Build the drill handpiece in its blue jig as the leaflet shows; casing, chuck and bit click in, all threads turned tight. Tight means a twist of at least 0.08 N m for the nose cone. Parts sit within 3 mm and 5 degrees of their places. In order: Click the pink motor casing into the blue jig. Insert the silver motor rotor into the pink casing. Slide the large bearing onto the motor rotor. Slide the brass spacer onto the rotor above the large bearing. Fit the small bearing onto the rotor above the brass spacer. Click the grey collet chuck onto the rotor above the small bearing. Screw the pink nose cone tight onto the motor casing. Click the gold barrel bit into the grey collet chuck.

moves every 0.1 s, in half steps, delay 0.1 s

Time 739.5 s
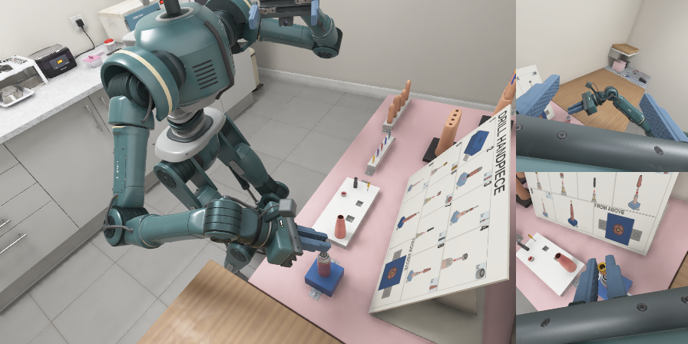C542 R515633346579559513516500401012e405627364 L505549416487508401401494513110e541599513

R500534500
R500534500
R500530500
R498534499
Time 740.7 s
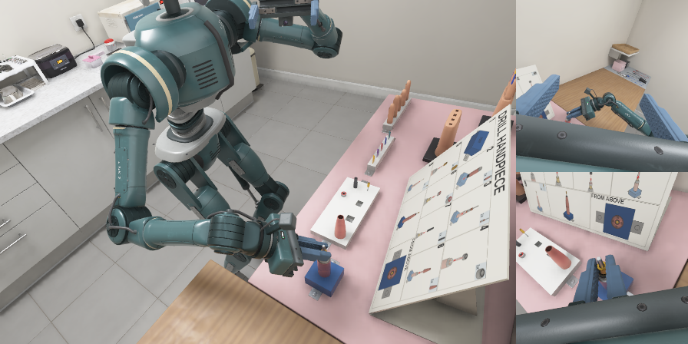C542 R515640346581557513516500401012e404630367 L505549416487508401401494513110e541599513

R500504500
hold
hold
R498504499499500502512
hold
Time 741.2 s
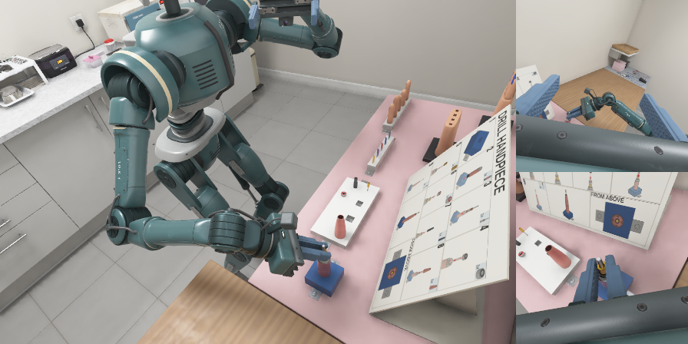C542 R515640346580559513516500401012e404629367 L505549416487508401401494513110e541599513

hold
hold
R496492500
R485482499
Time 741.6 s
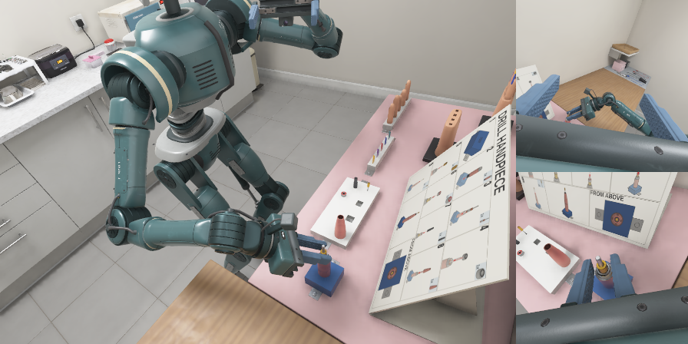C542 R515641346580559513516500401024e404629367 L505549416487508401401494513110e541599513

R469466497
R454448497
R466454517501498498503
R496486554501494498500
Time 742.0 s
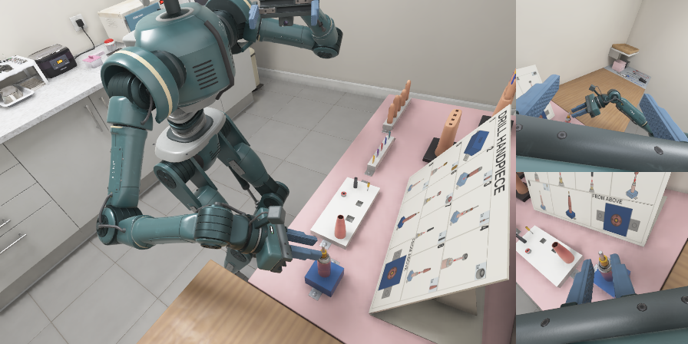C542 R509634346580559512515500401024e399626365 L505549416487508401401494513110e541599513

R523514579500492500503e512524519
R537528587500492500500
R540534586501492498500
R542536587501492498500
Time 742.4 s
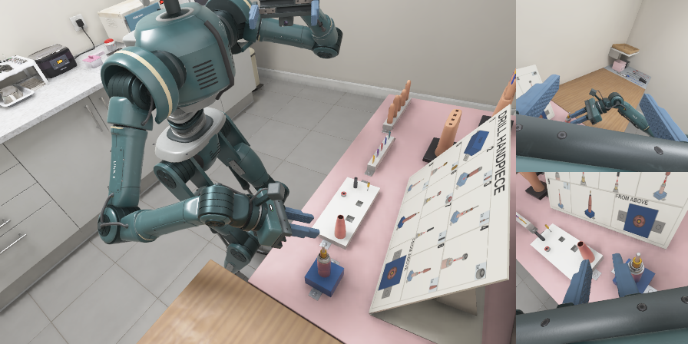C542 R511634360579559516520500402029e400630368 L505549416487508401401494513110e541599513

R541534584501494498504
R541534584500494500500
R541534584500494500500
R540536586501494498500e539534543
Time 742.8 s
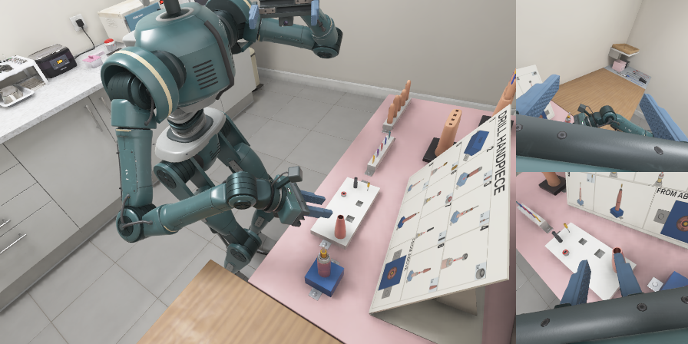C542 R521641379579558520525500403033e407636374 L505549416487508401401494513110e541599513

R537536583501492498504e536532546
R533534577501492498500
R526528561500494500500
R516524542502496501500
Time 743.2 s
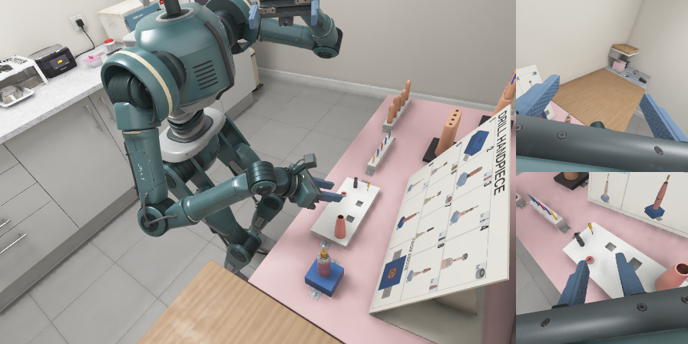C542 R529648397579557525530500405037e414643383 L505549416487508401401494513110e541599512

R508514524
R502506511
hold
hold
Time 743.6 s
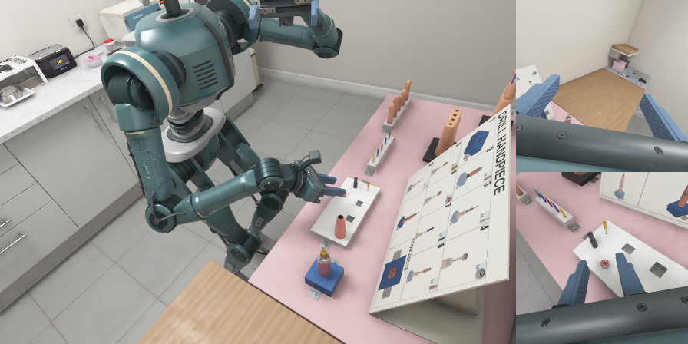C542 R531652403578557527532501405037e417644387 L505549416487508401401494513110e541599512

R508512501500500500495
R518522505500500500490
R521526506
R519526505
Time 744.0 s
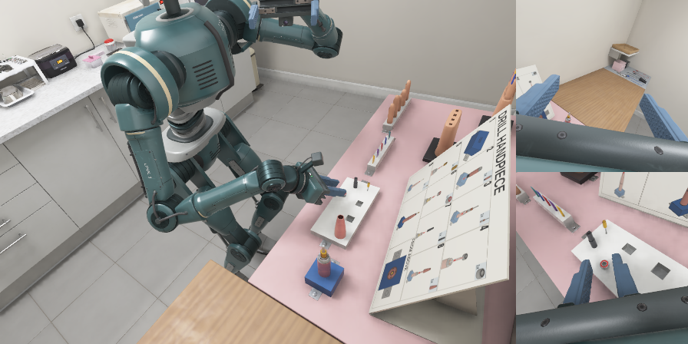C542 R533654404578557527532501405027e418645387 L505549416487508401401494513110e541599513

R516522504
R509518504
hold
hold
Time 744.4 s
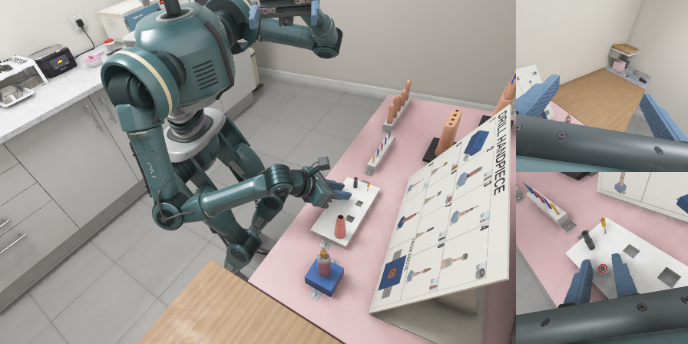C542 R537659405578557527532501405027e420645389 L505549416487508401401494513110e541599513

hold
R500500500500500500473
hold
hold
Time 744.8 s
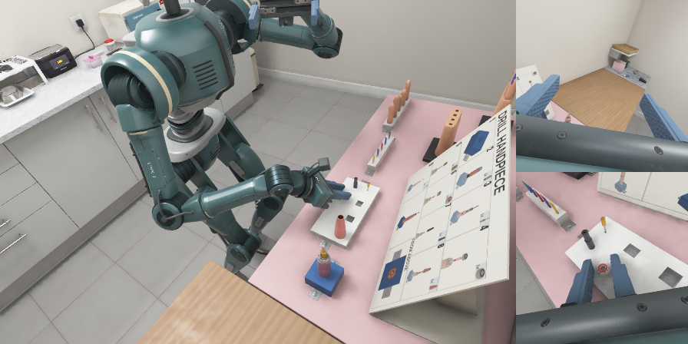C542 R537659405578557527532501405020e420645389 L505549416487508401401494513110e541599513

hold
hold
hold
R499490497
R499472497
